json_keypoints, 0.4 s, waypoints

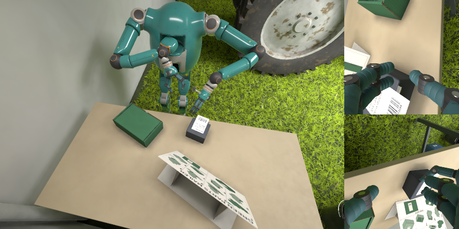R 371 72 161, 44 44 -78, -8 89 45, 65, tips 0 -42 146, 12 41 147, -12 41 147. L 488 193 109, 56 -44 -70, -79 -3 -61, 21, tips 0 20 146, 12 -18 146, -12 -19 147. Base. Camera 1067 164 898, -55 -10 -83, -17 99 0
{"right": {"points": [318.2, 18.7, 254.9, 374.4, 33.8, 141.7, 367.5, 109.4, 180.5], "thumb": [0.0, -41.8, 145.7], "index": [11.5, 40.7, 146.7], "middle": [-11.5, 40.5, 146.6]}, "left": {"points": [421.3, 246.0, 192.9, 471.9, 192.3, 96.1, 504.7, 193.6, 121.3], "thumb": [0.0, 20.0, 145.6], "index": [11.5, -18.4, 146.5], "middle": [-11.5, -18.5, 146.5]}, "base": [0.0, 0.0, 0.000]}

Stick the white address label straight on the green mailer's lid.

{"right": {"points": [319.4, 18.2, 255.0, 374.7, 33.2, 141.1, 367.8, 109.6, 180.5], "thumb": [0.0, -42.5, 146.0], "index": [11.5, 40.2, 146.4], "middle": [-11.5, 40.5, 146.5]}, "left": {"points": [375.3, 314.7, 162.5, 450.2, 271.8, 76.6, 473.3, 265.0, 109.9], "thumb": [0.0, 20.0, 145.7], "index": [11.5, -18.2, 146.6], "middle": [-11.5, -18.4, 146.7]}, "base": [0.3, 0.0, 0.000]}
